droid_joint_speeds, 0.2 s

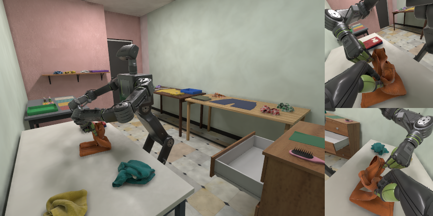R joints 60 39 -73 100 103 -67 -27, 376 -57 916, -37 3 -93, 9 100 0, 0, tips 16 44 124, 17 59 125, 5 48 125, -13 47 122, -28 49 109. L joints 70 37 -85 93 114 -69 -42, 384 68 917, -37 4 -93, 10 100 0, 0, tips 14 -43 125, 16 -56 127, 7 -45 63, -10 -43 56, -22 -42 51. Torso joints 463. Base. Camera 607 1140 1370, -57 -77 -27, -80 60 -2

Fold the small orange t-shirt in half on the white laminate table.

[0.00, -0.01, 0.01, -0.05, 0.02, -0.02, -0.03, 1.00, 0.000, 0.000, 0.000, 0.000, 0.000, 0.000, 0.000, 0.000, 0.000, 0.000, 0.000, 0.000, 0.000, 0.000, 0.000, 0.00, -0.02, 0.00, -0.04, 0.01, -0.01, -0.02, 1.00, 0.000, 0.000, 0.000, 0.000, 0.000, 0.000, 0.000, 0.000, 0.000, 0.000, 0.000, 0.000, 0.000, 0.000, 0.000, 0.000, -0.004, -0.002, 0.00]
